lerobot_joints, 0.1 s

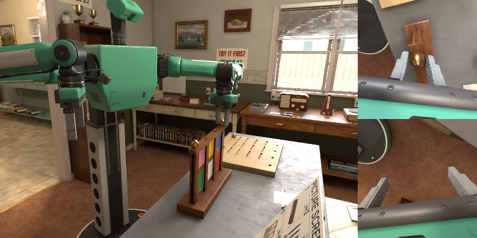R joints 101 81 -91 123 -83 97 -12, 437 -411 321, 0 0 -100, 82 -58 0, 110. L joints 86 40 -85 107 88 -93 151, 553 157 254, 0 0 -100, 99 -11 0, 34. Torso joints 727. Base. Camera 1106 -704 527, -66 71 -25, 73 68 1
{"right_j1.pos": 101.4, "right_j2.pos": 81.5, "right_j3.pos": -91.5, "right_j4.pos": 123.4, "right_j5.pos": -83.3, "right_j6.pos": 97.1, "right_j7.pos": -12.4, "right_grip.pos": 100, "left_j1.pos": 86.0, "left_j2.pos": 40.1, "left_j3.pos": -85.4, "left_j4.pos": 107.5, "left_j5.pos": 87.9, "left_j6.pos": -92.6, "left_j7.pos": 151.0, "left_grip.pos": 31, "t1.pos": 727.3, "forward.pos": 0.0, "left.pos": 0.0, "turn_left.pos": 0.0}

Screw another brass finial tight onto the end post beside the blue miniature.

{"right_j1.pos": 102.8, "right_j2.pos": 81.5, "right_j3.pos": -93.2, "right_j4.pos": 123.5, "right_j5.pos": -83.3, "right_j6.pos": 96.7, "right_j7.pos": -12.4, "right_grip.pos": 100, "left_j1.pos": 85.8, "left_j2.pos": 40.1, "left_j3.pos": -85.2, "left_j4.pos": 107.5, "left_j5.pos": 87.7, "left_j6.pos": -92.7, "left_j7.pos": 158.0, "left_grip.pos": 31, "t1.pos": 727.4, "forward.pos": 0.0, "left.pos": -0.1, "turn_left.pos": 0.0}
